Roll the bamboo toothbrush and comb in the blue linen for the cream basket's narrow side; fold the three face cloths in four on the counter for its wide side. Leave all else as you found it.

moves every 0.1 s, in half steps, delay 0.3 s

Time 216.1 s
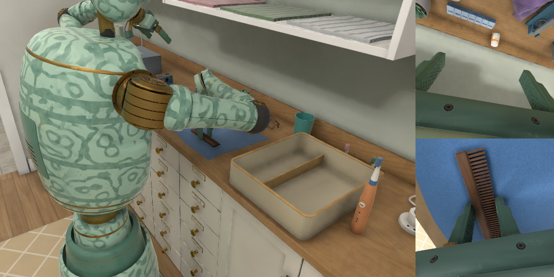C530 R507654513500600500581500558031e540600449 L460578580549570553426501567110e372564582

R501500498500502500510
R501500498500502500511
R500500500
hold
R498498499
R498496499
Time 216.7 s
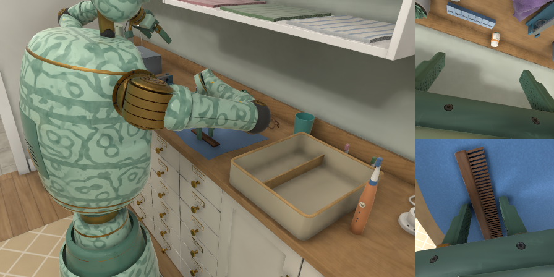C530 R507653513500600500582500558042e540600448 L460578580549570553426501567110e372564582

hold
hold
hold
R503480497
R506460494
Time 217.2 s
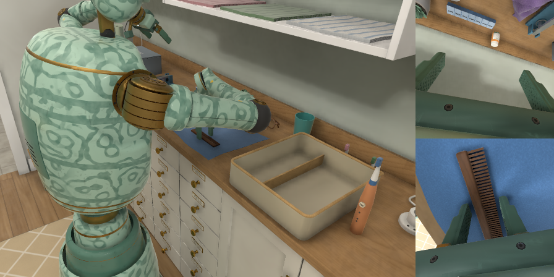C530 R507652513500600500582500558042e540600449 L460578580549570553426501567110e372564582

R507458492500498500500
R509470490500494500500
R511478491500488500500
R512482489500482500500
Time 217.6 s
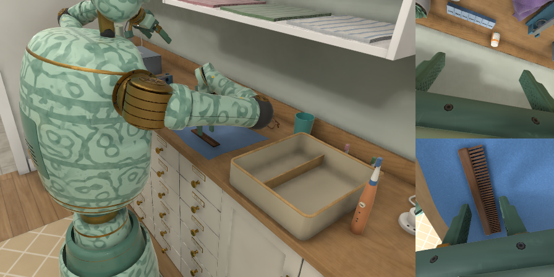C530 R508647512500600500582500558042e542597448 L460578580549570553426501567110e372564582

R513484487500480500500
R515484486498478499497
R518484485498474499500
R520484483500472500500
